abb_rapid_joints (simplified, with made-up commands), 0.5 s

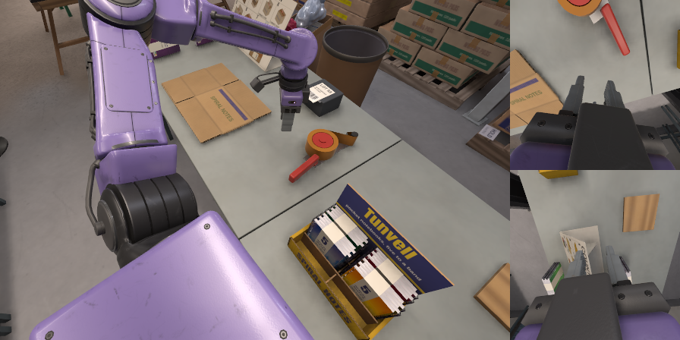R joints 151 73 50 112 -23 -117 -14, 427 -320 348, 3 15 -99, 100 -1 3, 37. L joints 151 55 13 103 -40 -78 2, 480 399 197, 0 0 -100, -64 -77 0, 37. Torso joints 756. Base. Head 52 55. Camera 95 56 681, 35 45 -82, 78 -62 0
T_ROB_R: MoveAbsJ [151.0,72.9,49.6,112.1,-23.5,-116.9,-14.4], v10, fine, tool0;
T_ROB_R: g_MoveTo 36.6;
T_ROB_L: MoveAbsJ [151.2,54.8,13.4,102.5,-40.1,-78.3,2.0], v10, fine, tool0;
T_ROB_L: g_MoveTo 36.6;
Set_torso [756.3];
Set_base [0.0,0.0,0.0];
Set_head [51.7,55.1];

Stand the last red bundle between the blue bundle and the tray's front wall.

T_ROB_R: MoveAbsJ [140.9,75.2,46.0,96.8,-37.8,-112.0,-36.9], v300, fine, tool0;
